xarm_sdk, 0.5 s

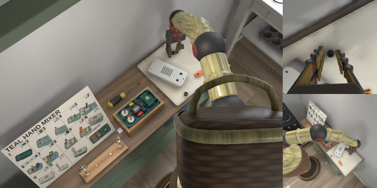R 746 -106 25, 1 0 -100, -4 -100 0, 33. Base. Camera -38 339 1439, 39 -13 -91, -33 -94 -1
arm.set_servo_cartesian([746.4, -106.4, 24.9, -180.0, -0.5, -2.1])
arm.set_gripper_position(209)
base.move(0.0, 0.0, 0.0)

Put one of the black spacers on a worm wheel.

arm.set_servo_cartesian([746.2, -107.1, 25.1, -180.0, -0.5, -2.1])
arm.set_gripper_position(94)
base.move(-0.1, -0.1, 0.0)
